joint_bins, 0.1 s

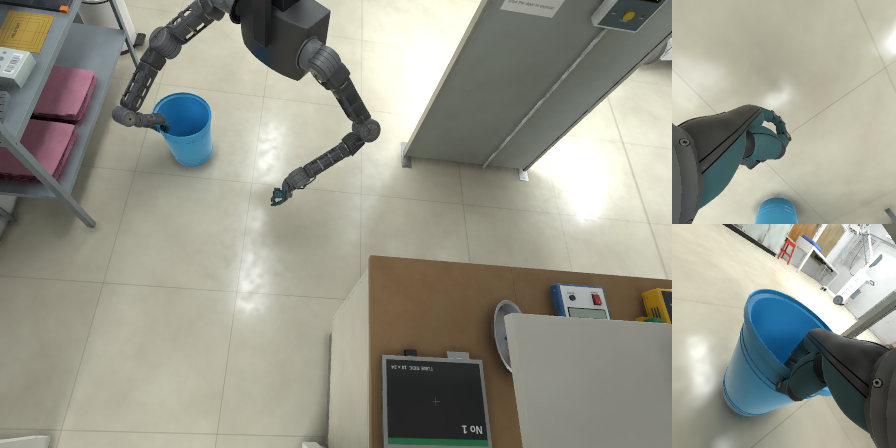R joints 47 33 -65 48 82 -104 -154, 452 -340 272, -9 3 -100, -96 26 9, 0, tips 14 39 124, 19 51 125, 3 53 126, -13 57 120. L joints -19 45 -12 106 59 -54 134, 397 270 279, 49 -76 -41, 24 -34 91, 0, tips 33 -78 94, 29 -110 121, 6 -40 64, -10 -37 59. Torso joints 87. Base. Camera 1052 850 1910, -41 -14 -90, -59 79 15

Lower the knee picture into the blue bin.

127 129 128 131 128 128 129 0 128 128 128 128 128 128 128 128 128 128 128 128 128 128 128 128 128 128 128 0 128 128 128 128 128 128 128 128 128 128 128 128 128 128 128 128
